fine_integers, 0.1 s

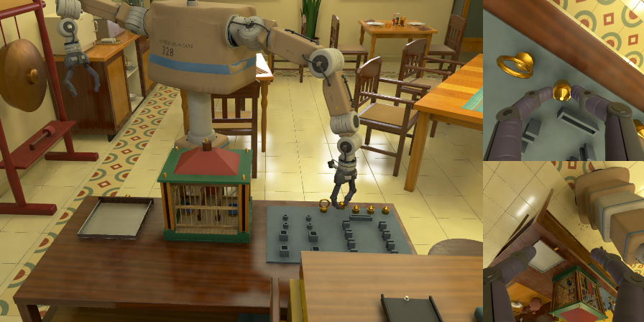R 325 -301 359, 6 23 -97, -96 26 0, 69, tips 0 -43 146, 0 42 147. L 93 684 43, 0 0 -100, -90 44 0, 18, tips 0 16 146, 0 -19 146. Base. Camera 1302 1026 854, -75 -47 -47, -53 85 -1
32537,-30112,35931,-17838,23341,2195,6898,0,-4311,14624,0,4247,14681,9328,68374,4297,-16653,26630,4,1794,0,1571,14571,0,-1883,14628,0,0,0

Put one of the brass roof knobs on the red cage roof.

32502,-30137,35930,-17837,23338,2195,6930,0,-4336,14625,0,4283,14682,9930,67979,8910,-17246,26259,-7,321,0,281,14070,0,62,13865,1,-1,-1
